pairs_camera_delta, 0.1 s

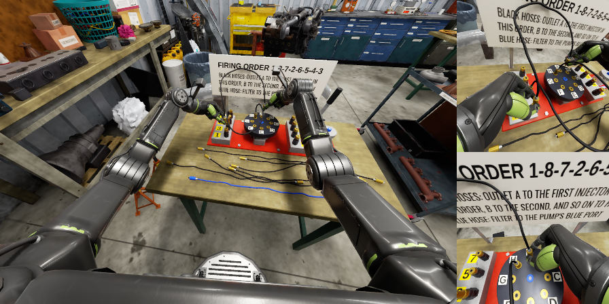R 178 -218 733, -54 36 76, 48 -61 63, 2, tips 14 34 124, 16 57 126, 7 45 63, -10 43 56, -22 42 51. L -20 -143 683, 70 61 37, -16 64 -75, 2, tips 14 -34 124, 16 -57 126, 6 -45 62, -11 -43 56, -22 -42 51. Base. Head 3 49. Camera 569, 0 -65 -76

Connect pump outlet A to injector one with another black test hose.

R: position x=-1 y=+5 z=+6 rotation rx=+3.9 ry=-1.2 rz=+1.7 grip=-2 thumb thumb_x=+2 thumb_y=+13 thumb_z=-4 index index_x=+2 index_y=-14 index_z=-5 middle middle_x=+0 middle_y=+0 middle_z=+0 ring ring_x=-1 ring_y=-1 ring_z=+0 little little_x=+1 little_y=+0 little_z=+1 | L: position x=+5 y=+4 z=+3 rotation rx=+3.9 ry=-1.5 rz=+1.3 grip=-2 thumb thumb_x=+1 thumb_y=-13 thumb_z=-4 index index_x=+2 index_y=+13 index_z=-5 middle middle_x=+0 middle_y=+0 middle_z=+0 ring ring_x=+0 ring_y=+0 ring_z=+0 little little_x=+0 little_y=+0 little_z=+0 | base forward=+0 left=+0 turn_left=+0.0 | head pan=-0.2 tilt=+0.0
